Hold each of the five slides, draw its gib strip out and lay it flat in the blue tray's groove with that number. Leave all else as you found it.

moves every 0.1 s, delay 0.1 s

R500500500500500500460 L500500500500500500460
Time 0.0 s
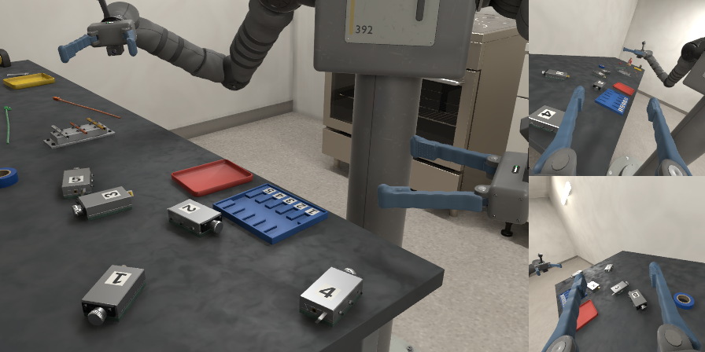C525 R416551508504509400400508496124e480584605 L545574411416507553552483584124e652575442

R503501494501500500460 L495499501498500501460
R508503483503500500460 L487497502494500502460
R516506468507501500500 L475494505489500504460
R523509454510501499460 L464492507484500506460
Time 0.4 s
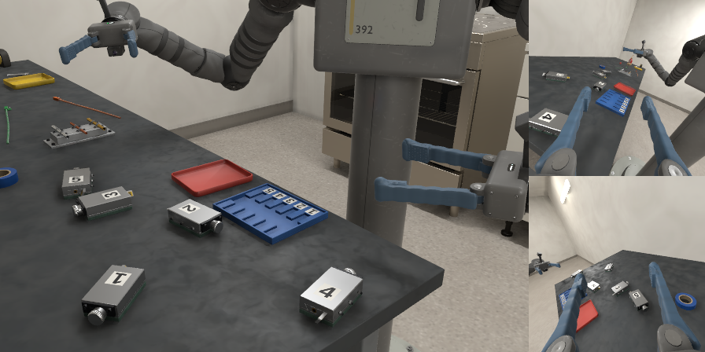C525 R418551505504510401400508497115e480584605 L543574412416508553552487585087e652575442

R528511445512502499473 L456491508480500508460
R529511440513502499500 L452491509479500508460
R529512439513502500500 L452492509478500508462
R529512438513502500500e457485483 L452493509478500508500
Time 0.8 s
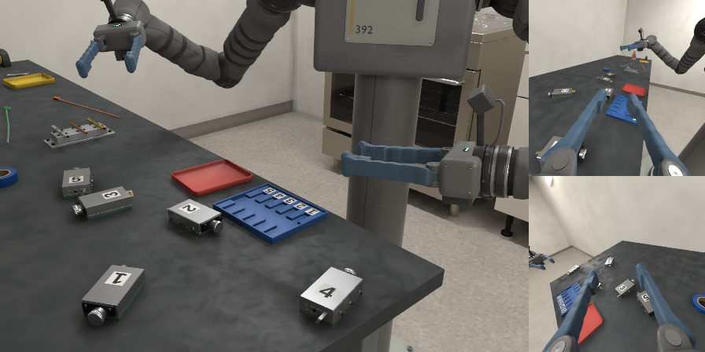C525 R427555487503524403400510500076e474582604 L529571415415512551552510585037e644576440

R528514438513502500500e451483476 L452494509478501508500
R526515438514502499500 L452495509478501507500
R525516438514502499500 L452497509478501507500
R524517437514503500500 L452498508478501507500
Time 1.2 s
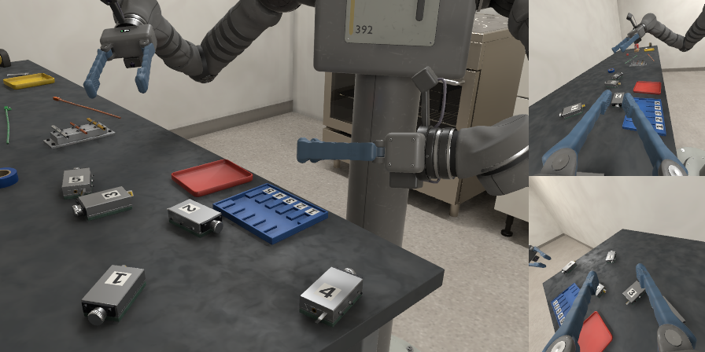C525 R436560466501539408401510503076e459576597 L512569418414517549552536578022e633575438

R521518438514503500500 L452500509479501507500
R519519440514503500500 L454500508479501507500
R515519445513503500500e450454438 L457502508480501506500
R511518452512503500500e463463440 L463502507482502505500
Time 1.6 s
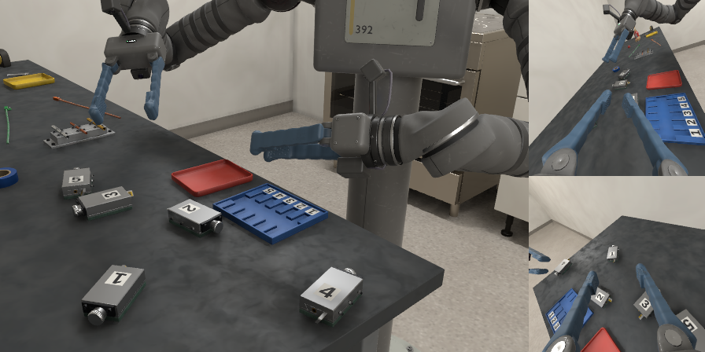C525 R444566445499553415401510507076e438564580 L496569421414522546549558565022e622573436

R506517457511503500500e478484441 L467503506484502504500
R505518458510503500500e490501438 L470502505486501504500
R506520454511503500500e499513430 L474502504488501504500
R507523449512503500500 L479502504490501503500
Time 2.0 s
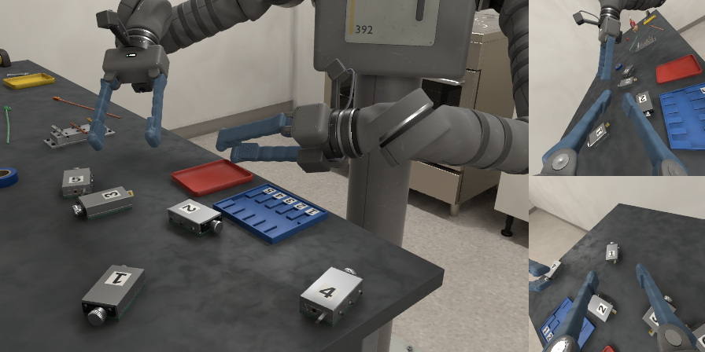C525 R446572430496564423401509512076e428556560 L485569423414525544547572552022e612571436

R506525444513503500500 L486502503
R505528441514503501500e513504418
R505530439515503501500e513490420
R503531439515504501500e513477422
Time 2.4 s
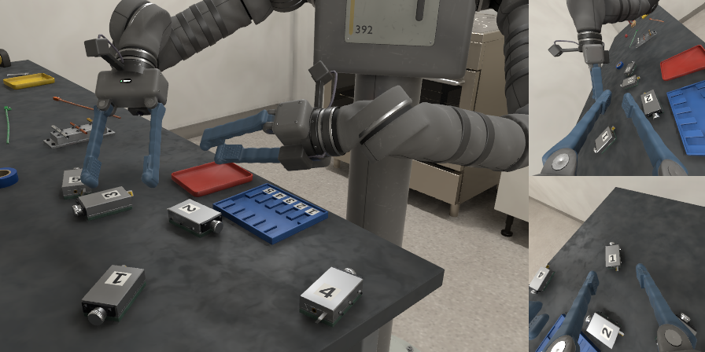C525 R448581411494575434402507516076e430560533 L480570424414526543546576546022e608570436

R500531440515504501500e515470425
R498531443514504501500e520468429
R497527452512503501500e521471440
R497520464509503501500e520477454
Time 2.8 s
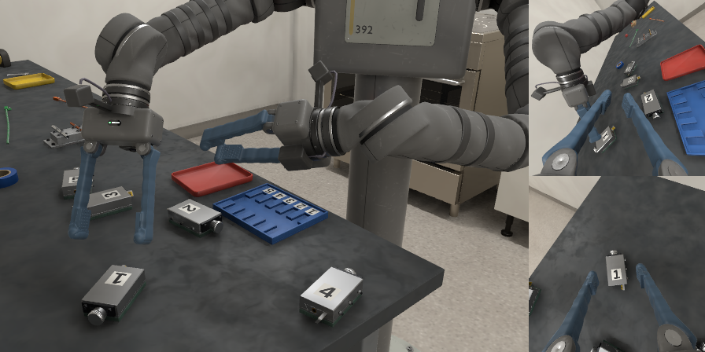C525 R449591391491585449402502521076e436552507 L480570424413527543546576546022e608570436

R497512479505502501500e513486473
hold
hold
hold
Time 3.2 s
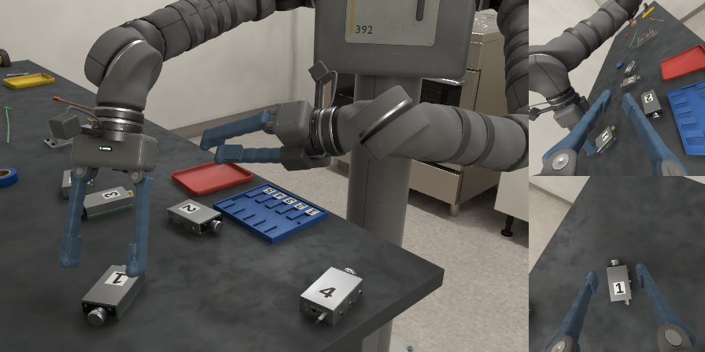C525 R448595384489588455403500523076e441546495 L480570424413527542546576546022e608570436

hold
R500507500
R500515499
R501525499
R501529500
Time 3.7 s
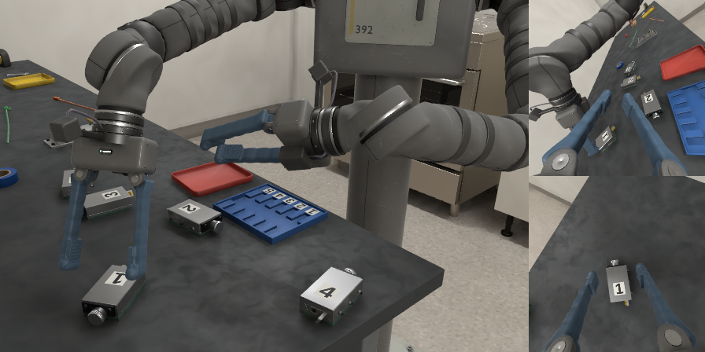C525 R448597383489588454403500523076e441547495 L480570424413527542546576546022e608570436

R501525500
R500518500
hold
hold
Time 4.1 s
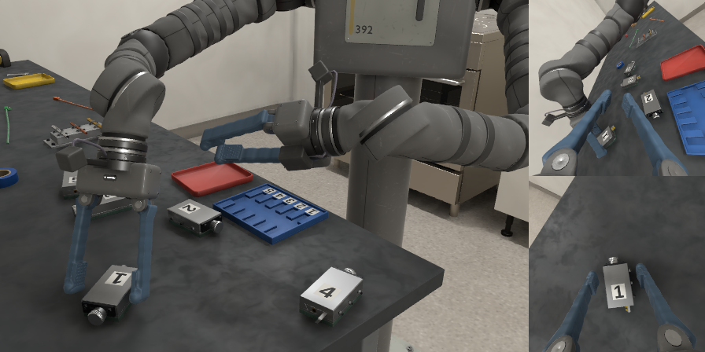C525 R448606383489588454403500523076e442551496 L480570424413527542546576546022e608570436

R500501500
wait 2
R500500500500500500460
R500500500500500500460
R500500500500500500460
hold
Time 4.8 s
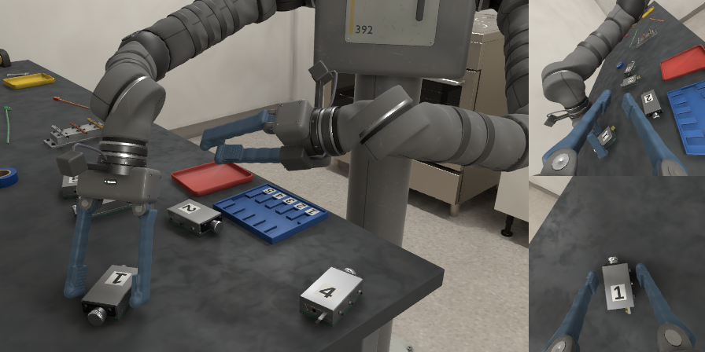C525 R448607383489588454403500523076e443551496 L480570424413527542546576546022e608570436

R500500500500500500460
R500500500500500500460
R500500500500500500490
R500500500500500500490
R500495500500500500490 L501503496
R500488500 L501509488
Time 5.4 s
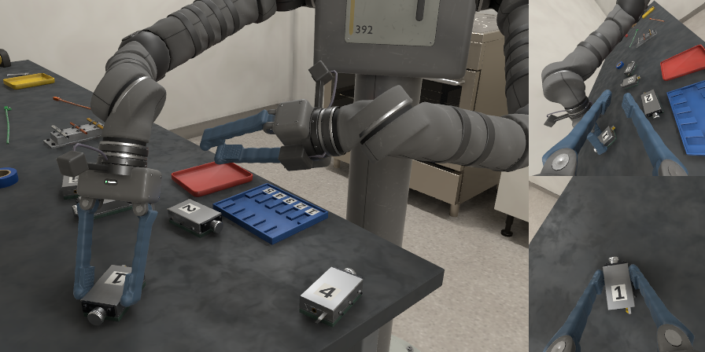C525 R448607383489588454403500523049e443551496 L480570424413527542546576546022e608570436

R502478501500501496500 L502517479
R507469501499502489500 L502524472
R514468503499504479500 L502525473
R521474504499507470500 L501520479
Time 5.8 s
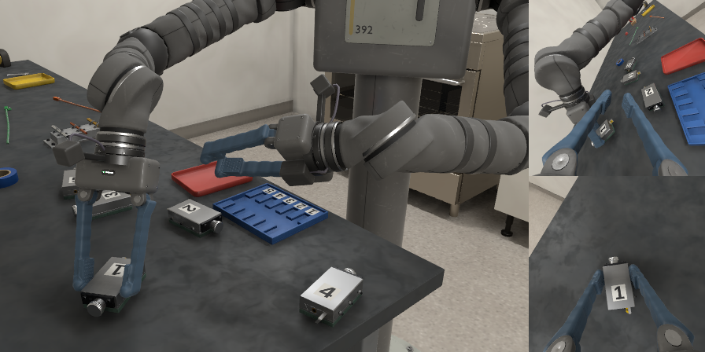C525 R449602384492589454403504524049e442549496 L481574418414526543546576546022e606569436

R526481506500509463500 L501512488
R529487506502510459500
R530489506503509457500
R530490506504508457500
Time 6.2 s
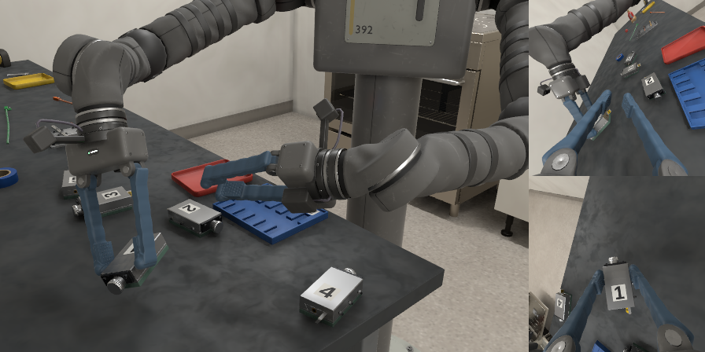C525 R457595385522586453414540532049e441551498 L481580412413526543546576546022e604568436

R529491507506508457500
R529493507507507457500
R529494507509506457500
R529495506510505458500
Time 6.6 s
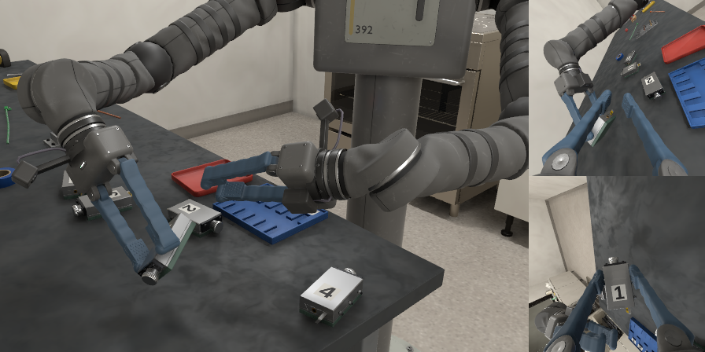C525 R467593387557568454447573543049e444558499 L481580412413526542546576546022e604568436

R526496506510503462500
R521497505508502469500
R513498503506501479500
R507498502
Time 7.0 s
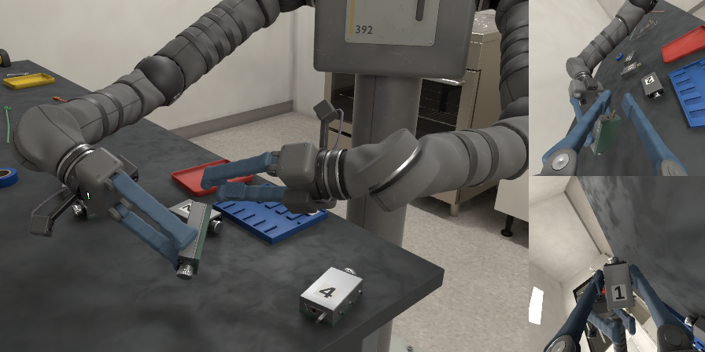C525 R475592389580541457485584553049e449563496 L481580412413527542546576546022e604568436

R503498501502500495500
hold
hold
hold
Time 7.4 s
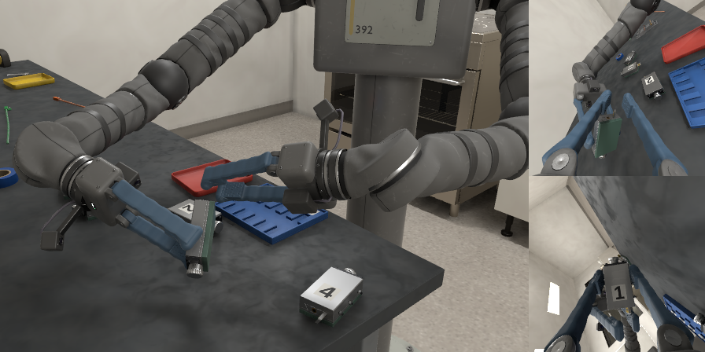C525 R477592389584535458494583556049e451565495 L481580412413526542546576546022e604568436

L497505496
L495510492
L492513488499500501500
L492513489
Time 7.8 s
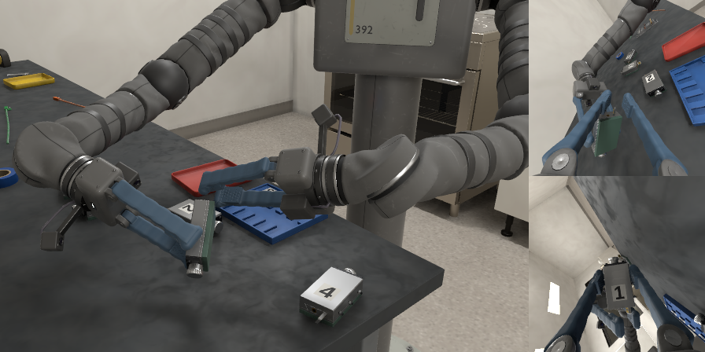C525 R477592389584535458494583556049e451564495 L480582411413526543546576546022e602567436

L495509492
hold
hold
hold
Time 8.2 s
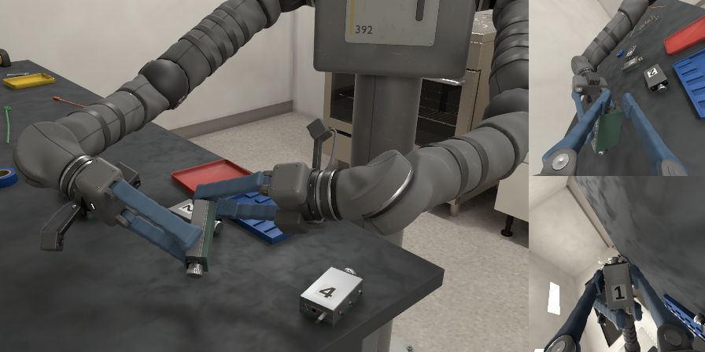C525 R477592389584535458494583556049e451564495 L479585408413526542545577546022e598565436

L500500500500499500478
hold
hold
hold
L500500500
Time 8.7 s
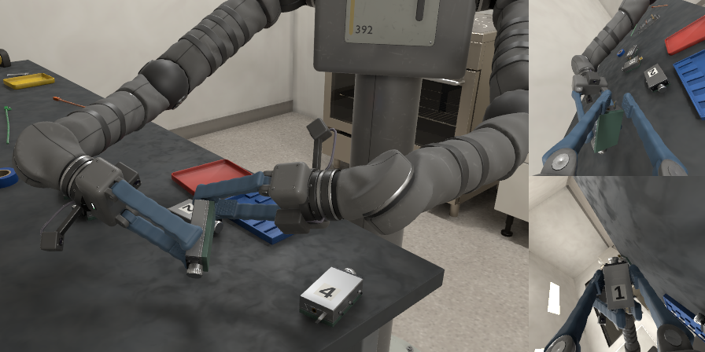C525 R477592389584535458494583556049e451564495 L479585408413526542545577546022e598565436

hold
hold
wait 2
L501498504
L501495508
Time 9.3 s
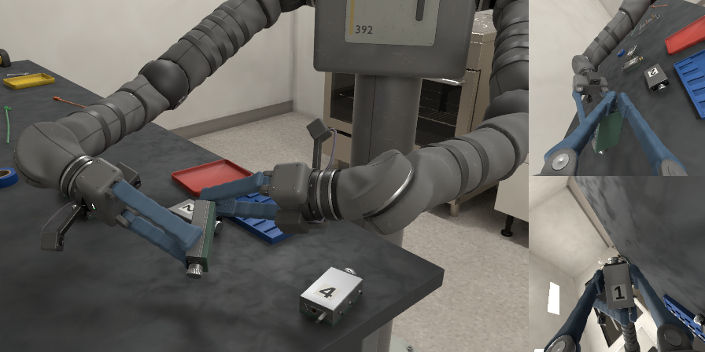C525 R477592389584535458494583555049e451565495 L479585408413526542545577546002e598565436

L502490516
L502485523e515514504
L503481529e517515505
L503479531e517514505
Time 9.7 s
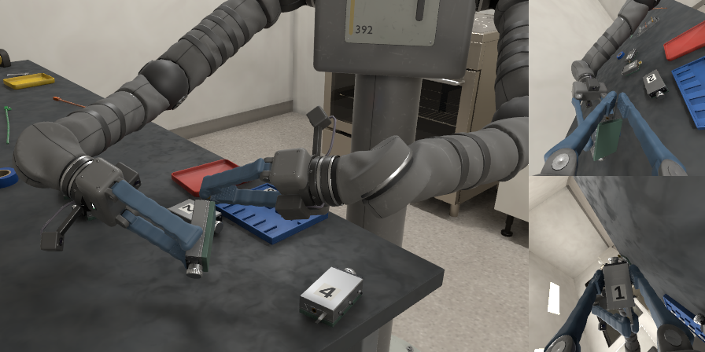C525 R477592389584535458494583555049e451565495 L479581413413526541545577546002e602568437

L503479532e516512504
L503479533
R500499500500500500500 L504481531502500498500
R499499500499500502500 L504484528504499495500
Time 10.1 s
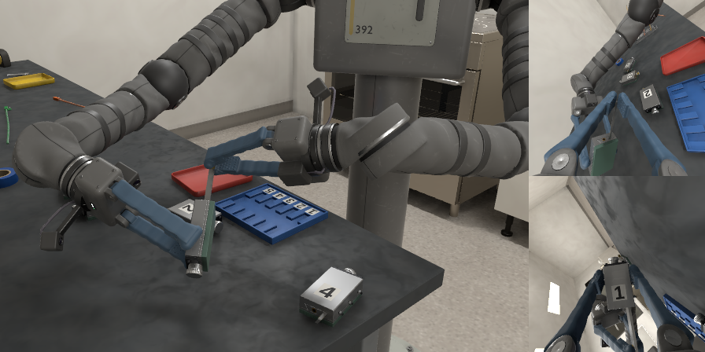C525 R477592389584535458494583555049e451564495 L480574424413526541545577546002e607573438

R494499499497500509500e498499502 L504493518509495486500
R488500498495499518500 L504502510514490477500
R480501496492498529500 L505511501519485469500
R474501495491497537500 L506517496521480465500
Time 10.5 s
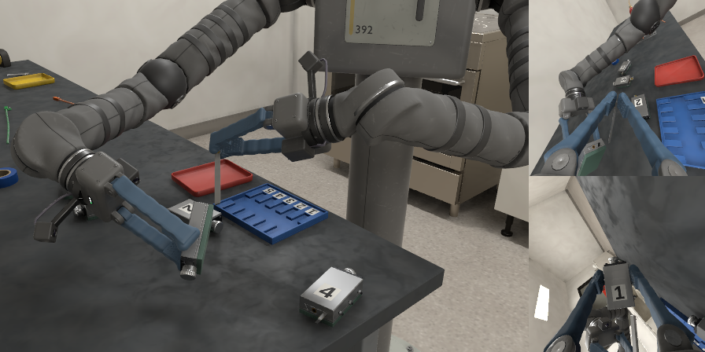C525 R475593389579544457482583552049e450564496 L481572430415537539553562557002e611571436

R470502494490496543500 L506520493521476464500e492473486
R468502494490494545500 L506520492520473464500
R468503494492493545500 L506520492519470465500
R467503494494491545500 L507520491517467466500
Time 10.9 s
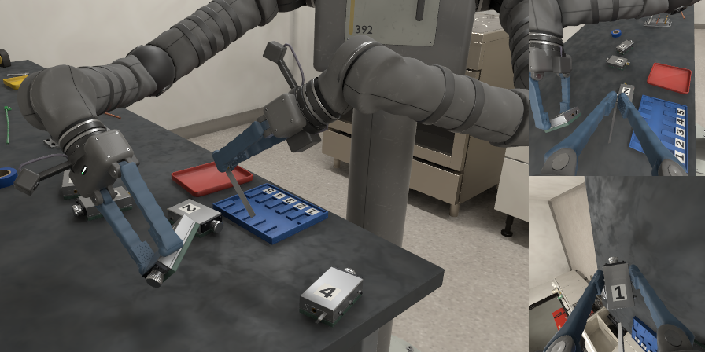C525 R465594387552572454441569541049e444558499 L483579428427562529552522583002e609563431

R467504494496490545500 L507521492515464468500
R468504494497490545500 L507520491512462469500
R471507495499491541500 L507521492510460471500e473477499
R475509496500492535500 L507520491508458473500e470479502
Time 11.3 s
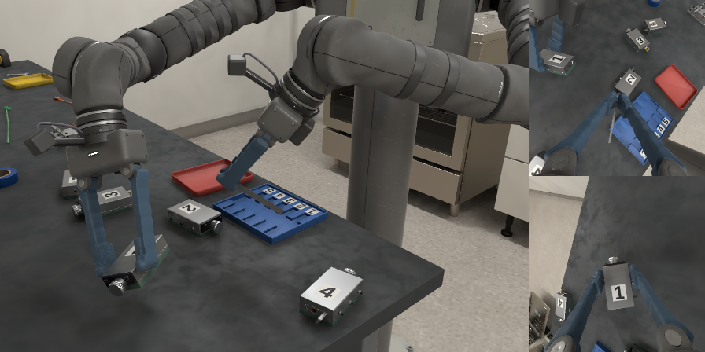C525 R455597384513587453409530530049e441551498 L485586425445582515516493598002e603554429

R482513497501494525500 L508521492505457475500
R488515498501496516500 L507520492503456477500e469473504
R494517500501498508500 L508521494500458480500e470470503
R497515501501499504500 L508522495498462483500e474469503
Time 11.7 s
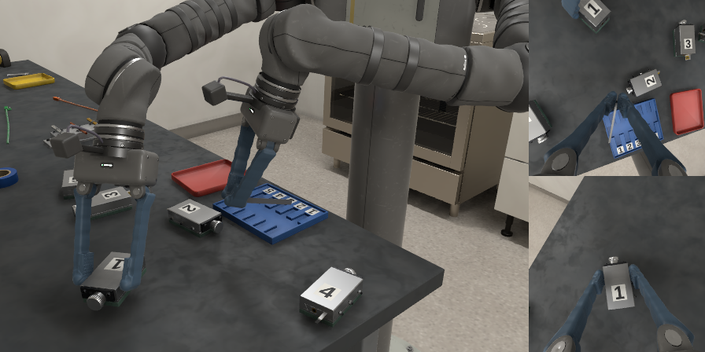C525 R448602383491588454403502523049e441548496 L488593422467595499464489593002e593547430

R500511501 L509522497497472488500e482477503
R500506500 L507520500498482493500e490488502
R500503500 L505513501
R500502501
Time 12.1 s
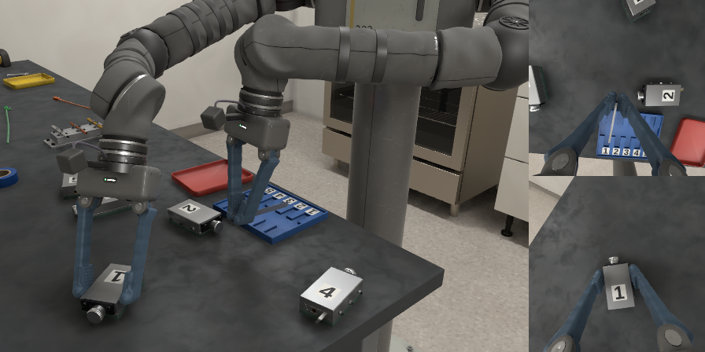C525 R448606383489588454403500523049e442550496 L490601421483598488436498577002e586538431

R500501501 L501502501
hold
hold
hold
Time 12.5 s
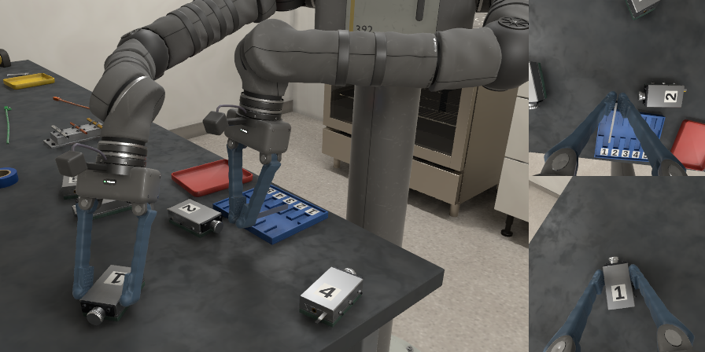C525 R448607383489588455403500523049e442550496 L491602422483598488435498576002e585538431

R501501500499500500517
hold
hold
hold
R499501501
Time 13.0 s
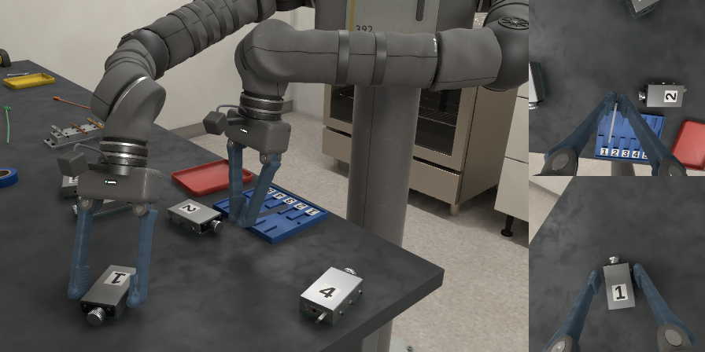C525 R448607383489588454403500523066e442550496 L491602422483598488435498576002e585538431

hold
R500500500 L501501501
R500495500 L507504507500499500500
R500488500 L514508513
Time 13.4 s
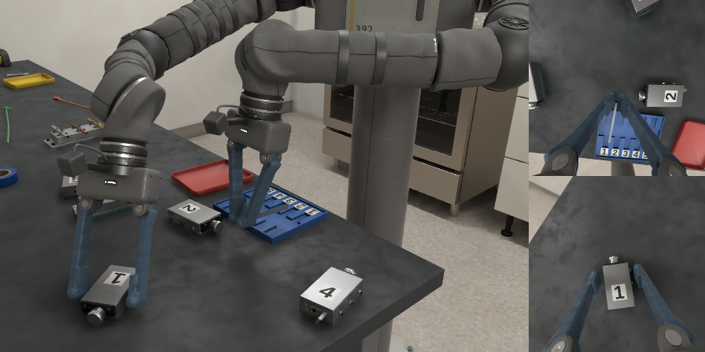C525 R448607383489588454403500523066e442551496 L491602422483598488435498576002e586539431

R500478500 L520512518
R500472500 L521514519501499499500
R499472500 L515512514
R499476500 L509509509
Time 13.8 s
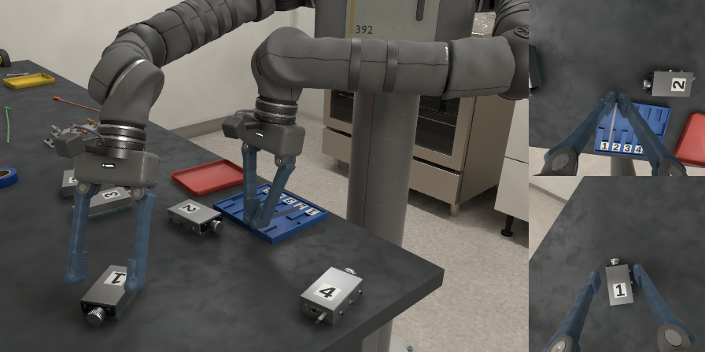C525 R448600383489588454403500523066e441548496 L497606427483598488434498575002e591541429

R499485500
hold
hold
hold
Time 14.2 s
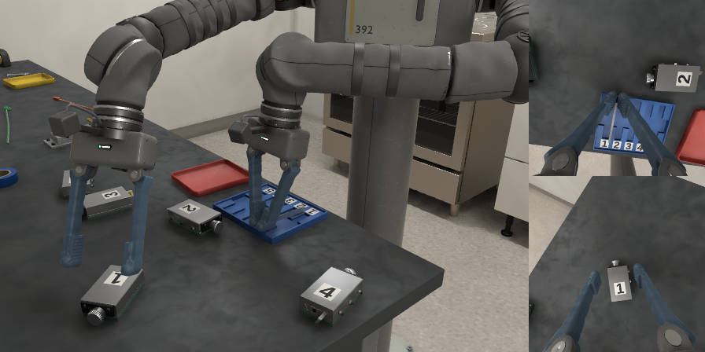C525 R448595383489588454403500523066e440545495 L499607429484598488434498575002e592543429

L500500500500500501516
hold
L500500500
hold
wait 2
